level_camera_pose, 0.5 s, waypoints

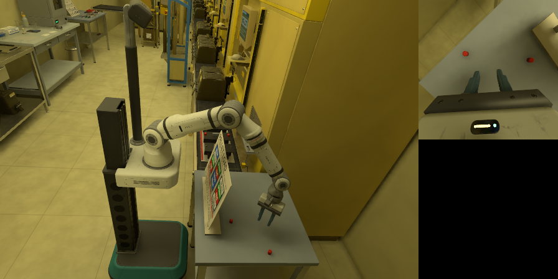R 361 931 730, -14 97 -21, -84 -1 54, 38. Base. Camera 1048, 6 56 83, 99 -10 0
R590733433486597479416499554038 B500500500

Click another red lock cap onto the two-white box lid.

R598741411490598482411500546038
